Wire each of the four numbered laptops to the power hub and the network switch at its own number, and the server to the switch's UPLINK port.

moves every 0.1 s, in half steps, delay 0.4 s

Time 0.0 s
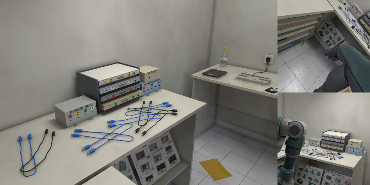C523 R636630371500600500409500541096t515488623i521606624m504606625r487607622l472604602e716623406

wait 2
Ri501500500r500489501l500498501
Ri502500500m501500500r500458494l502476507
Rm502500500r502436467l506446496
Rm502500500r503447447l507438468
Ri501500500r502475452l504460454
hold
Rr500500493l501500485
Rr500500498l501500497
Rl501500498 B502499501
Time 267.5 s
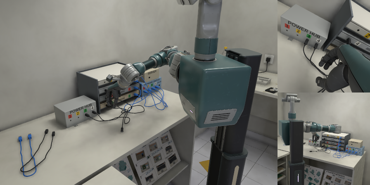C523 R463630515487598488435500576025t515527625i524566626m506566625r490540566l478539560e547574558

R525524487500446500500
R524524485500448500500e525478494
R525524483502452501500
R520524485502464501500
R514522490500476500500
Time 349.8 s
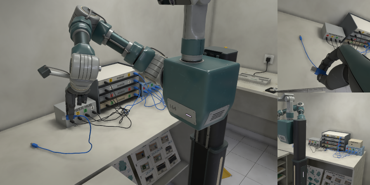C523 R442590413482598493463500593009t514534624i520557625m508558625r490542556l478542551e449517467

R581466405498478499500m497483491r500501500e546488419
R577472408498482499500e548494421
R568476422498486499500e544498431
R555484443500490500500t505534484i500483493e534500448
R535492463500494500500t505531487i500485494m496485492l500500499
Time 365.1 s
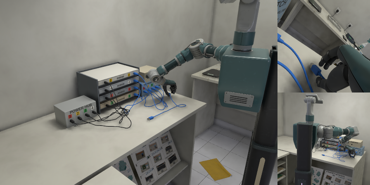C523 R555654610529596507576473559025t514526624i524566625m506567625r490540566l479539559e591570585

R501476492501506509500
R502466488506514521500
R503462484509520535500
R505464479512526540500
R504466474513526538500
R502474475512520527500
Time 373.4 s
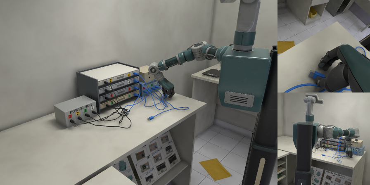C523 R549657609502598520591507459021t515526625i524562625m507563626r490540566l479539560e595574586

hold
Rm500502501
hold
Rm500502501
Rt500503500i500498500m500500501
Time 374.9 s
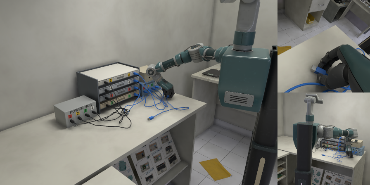C523 R550658610508598517592499460010t515535624i524560625m506560625r490540562l479540556e590576584

R501498496t501512496m500494497l500501498
R504484495500494500500t502520493i499490497m500490496
R508466494500486500500t502522491m500489495r500501499
R513454498502470501500t502523491i498489496l500501499e525466513
R518450502502456501500t502522491r500501499e535460514
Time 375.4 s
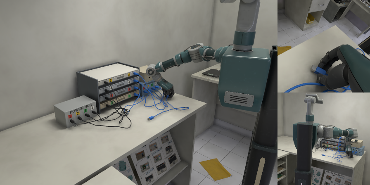C523 R550658610508598517592499460011t515535624i524560625m506560625r490540558l479540553e589576584

R520454509501446498500t502523491r499501499e538466513
R520462515501444498500t503525490i498488496m499488495e542472512
R520470522500442500500t503527488i498487495m499487494r500501499e549478510
R521476526502442501500t503528488r500501499e552480509
R519484532502442501500t502521491i498490496m499490495
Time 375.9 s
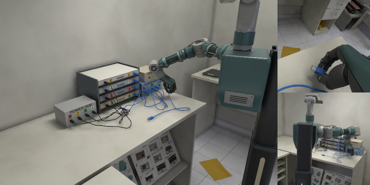C523 R553648610503598519599500485010t515535624i523560625m507560625r490542557l478541551e596569587

R515492537502442501500t502518493i499491497m499491496
R510504539502444501500i499492497
R504514537502450501500
R496520530502460501500t502519493i498491497m499491496
R491520520500472500500t502522491i498489496m499489495
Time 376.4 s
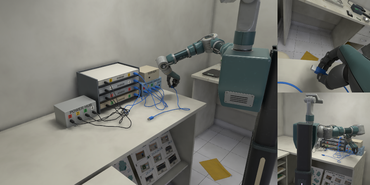C523 R557642618492598518592500539009t515536624i523560625m507560625r490543556l478541551e610563590

R495512509500486500500t502526489i498487495m499488494
Rt501519493i499491497m499491496
R501498496502500501500
Ri498491497
R498498499
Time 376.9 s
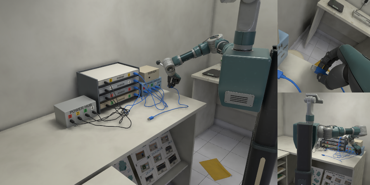C523 R557647626486598514571500570010t516535624i524560625m507560625r490543556l478541551e619564590

R491502508
R479504518
R465508530500498500500
R458510538
R458508537502498501500
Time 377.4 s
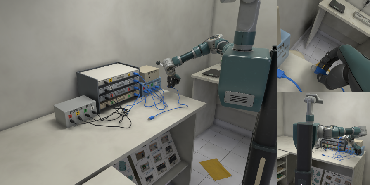C523 R556647627486598515571500571010t515535624i524560625m506560625r490543556l478541551e619564590

R464504532502498501500t502522491i498489496m499490495
R475502523t502521492i498490497m499490496
R484500516t501519493m500491496
R490498509t501520493m500491496
R492498504
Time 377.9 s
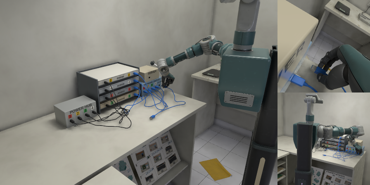C523 R546650636486598514570499572010t515535624i524560625m506560625r490543556l478541551e608566590

R495498503
R497498503t502519493i499491497e488498498
R495498503t503521492i499490497
R492496504t504523491i499490496m499489495
R491496503t505524490i499489496m499488495
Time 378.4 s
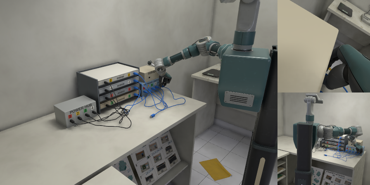C523 R543650640486598514570499572010t515535624i523560625m506560625r490543556l478541551e602567589

R488498504
Ri498490496
Rt508523491m500487494
hold
Rt511521492m499486493
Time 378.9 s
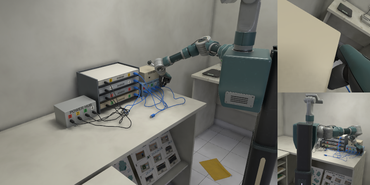C523 R543650641487598514570499572009t512536624i524559625m506561625r490543556l478541551e600567588

hold
Rt512521492
Rt513522491
R496498499t513523491i499488496
R504498495t513524490m500486494
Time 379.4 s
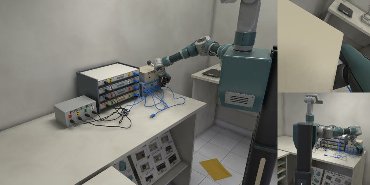C523 R542650642486598514570499572009t509537623i523559625m506561625r490543556l478541551e600567588

R513498492t513525489i498488495
hold
R503498497500500500500t508524490m500489495
R498498499t504521492i498488496m500492496
R497498503t504525490i498486495m500491495
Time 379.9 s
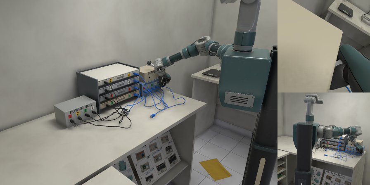C523 R542650641486598514569499572009t513536624i524560625m506560625r490543556l478541551e600567588

R496496505
R494496506t504525490i499487495
Rt504524490m499491496
hold
R500498500
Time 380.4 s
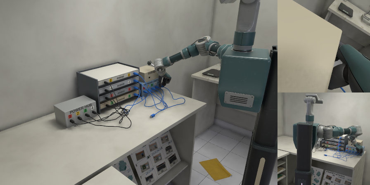C523 R542651641486598514569500572009t517535624i523560625m506558624r490543556l478541551e601567588

hold
Rt505529488i497486495m499489495
R494498500t507542476i496479490m499482490r500500501
R487496502t508547470i496476488m499479488
R480496504501500503500t509547469i496474487m500478487
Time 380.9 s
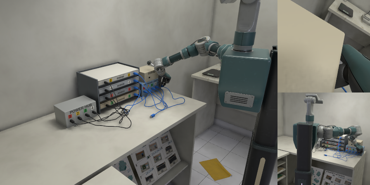C523 R542651642486598514569499572009t516535624i524560625m506559624r490543556l478541551e600567588

R473494506501498504500m502479488r500500499
R468494506501496504500t510546470m501478488
R465494503
R464492501503496505500t509546470i497475488m498476487
R461492502
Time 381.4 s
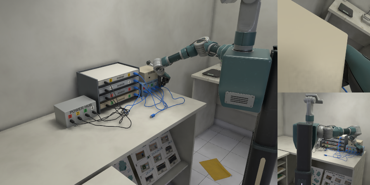C523 R541650642486598514570499571008t514536624i522560625m505559624r490543557l478541551e598568588

R462492500
hold
hold
hold
R488498498501496504500
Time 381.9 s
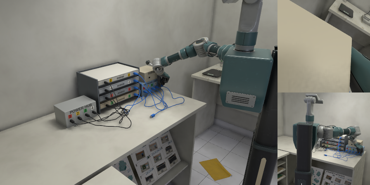C523 R540650644487598515570499571008t511538623i521561625m506561625r490543556l478541551e596569587

R507502498499498502500
R507504498
hold
R497502497
hold
R497502497500500500500t507536481i499480492m498481490
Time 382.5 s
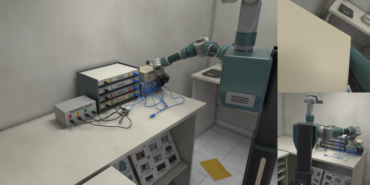C523 R540650643486598515570499572008t512538623i521561625m506561625r490543556l478541551e597568587

Rt502513495i500493498m499493497
Rt500499500i500501500m501500500
R499502497i499502500m504501500
Rt500499500i499502500m502502500
Rt500499500i500502500m501502500
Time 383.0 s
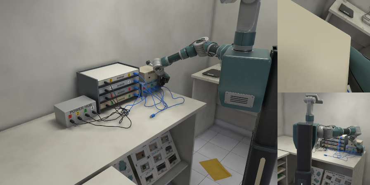C523 R540650643486598515570499572008t512537623i521561625m505561625r490543556l478541551e597568588

R504498493t501493500i500506500m501505500r500499501l500499501
R513488479t502491500i502508500m500506499r500497503l501498503
R522474461500496500500t502493501i502507500m500503500r500498506l501498505
R523458438498486499500i502501500r500499504
R518448420498476499500i501497500m500498500r500500503
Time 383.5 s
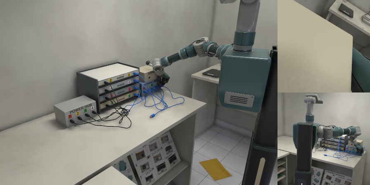C523 R540651643487598515570499572014t512535624i521563625m506563626r490543556l478541551e597568587

R508448412500468500500t501501500i501496500r500500502l500500502
R501452410500460500500r500500502
R494458411498456499500r500500502l500500502e546484501
R493464415498454499500r500500502e540484499
R488470418498452499500r500500502l500500502
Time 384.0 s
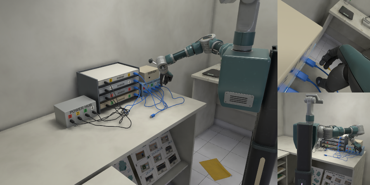C523 R544643631485598513562500578027t514526625i523569625m506567626r490540561l479539556e610563590

R488474418498450499500r500500502
R485478419500450500500
R482484420500450500500r500500501
R481488420498450499500
R481492420498450499500l501500500
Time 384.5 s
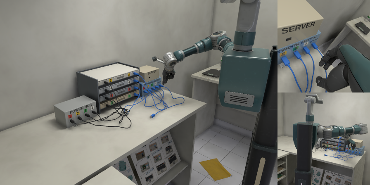C523 R542632608481598505526500597024t515527624i524567625m506566625r490540564l478539558e622558590

R480498422500450500500
R479504419500450500500e496494501
R475510418497450501500
R474514415497452501500
R474524415500454500500
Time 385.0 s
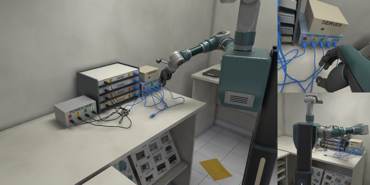C523 R537628586482598496479500598024t515527624i524567625m506566625r490540566l478539559e627559589

R472530415500456500500
R473538417500460500500
R477544425499466502500e456524500
R483542444499476502500e463526498
R489536465500486500500e473520499
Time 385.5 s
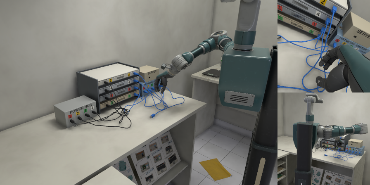C523 R530632564486598488438501578024t515527624i524567625m506566625r490540566l479539559e621558590

R495520484500494500500
hold
R501498498
hold
R499500496
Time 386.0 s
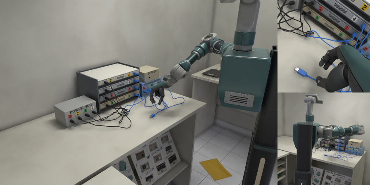C523 R525642547489598484419501559024t515527624i524567625m506566625r490540566l479539559e609563590

R492512485500502500500
R484526472500506500500
R480538466500510500500
R481542468502510501500
R489542477502506501500
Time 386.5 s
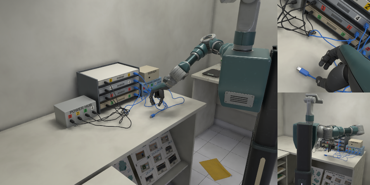C523 R524644546489598484419501558024t515527624i524567625m506566625r490540566l479539559e608564589

R494536485
R500526494
R501518496
R501510496
hold
